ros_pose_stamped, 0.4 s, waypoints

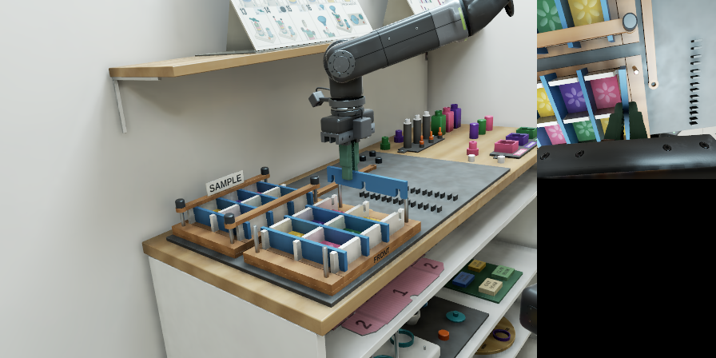R 398 345 122, 1 0 -100, 31 -95 0, 7. Base. Camera -386 845 414, 88 -36 -30, -40 -91 -9
pose: {position: {x: 0.3984, y: 0.3455, z: 0.1223}, orientation: {x: 0.987, y: 0.159, z: 0.002, w: 0.001}}
gripper: {position: 0.0068}
base: {forward: 0.0000, left: 0.0000, turn_left: 0.000}

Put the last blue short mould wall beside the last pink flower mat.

pose: {position: {x: 0.3971, y: 0.3556, z: 0.1022}, orientation: {x: 0.981, y: 0.192, z: -0.002, w: 0.001}}
gripper: {position: 0.0000}
base: {forward: -0.0001, left: 0.0004, turn_left: 0.000}
